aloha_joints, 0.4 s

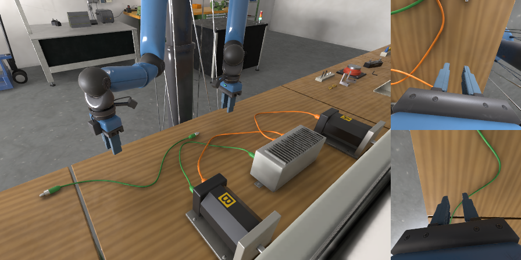R joints 53 9 98 0 -107 25, 323 -540 102, 0 1 -100, 98 21 0, 30. L joints -46 3 104 0 -108 129, 338 -49 98, 0 1 -100, -99 11 0, 30. Torso joints 777. Base. Camera 886 -642 546, -64 49 -59, 60 80 2
[-0.802, 0.055, 1.822, -0.005, -1.879, 2.257, 0.32, 0.932, 0.154, 1.710, 0.007, -1.870, 0.428, 0.32, 0.777, 0.000, 0.000, 0.000]

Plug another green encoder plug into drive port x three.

[-0.931, 0.080, 1.757, -0.004, -1.831, 2.506, 0.32, 1.085, 0.255, 1.525, -0.001, -1.780, 0.394, 0.32, 0.777, 0.000, 0.000, 0.000]
